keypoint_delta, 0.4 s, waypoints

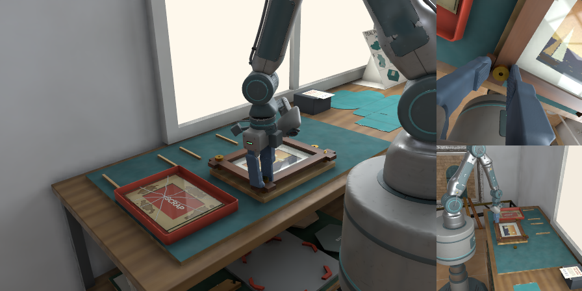R 97 486 886, 5 100 4, 63 -6 77, 31. Base. Camera 557, -2 40 91, 100 6 0

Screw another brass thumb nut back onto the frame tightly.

R499500499511500510487501493
